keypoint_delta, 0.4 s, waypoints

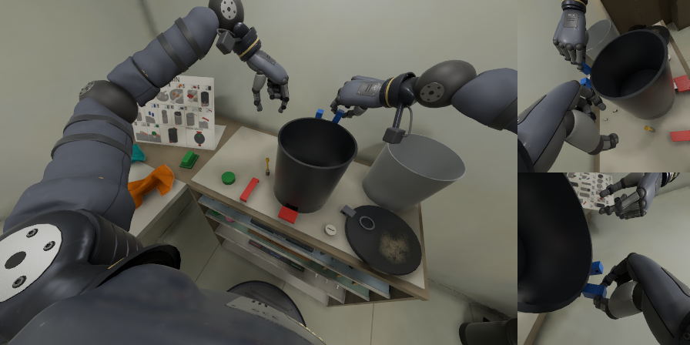R 239 280 452, 12 81 58, -87 -20 45, 3, tips 15 35 124, 15 61 125, 7 45 63, -10 43 56, -22 42 51. L 33 264 455, -1 100 0, -99 -1 12, 28, tips 15 -17 125, 15 -77 125, 7 -43 74, -10 -40 66, -21 -39 59. Base. Camera 545, 0 77 63, 100 0 0

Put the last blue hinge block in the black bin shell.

R491502497504497504512500500t502518494i503483493m500500500r500500500l501499501 L500500500t500500500m500500500r500499499l500500499 B500500500
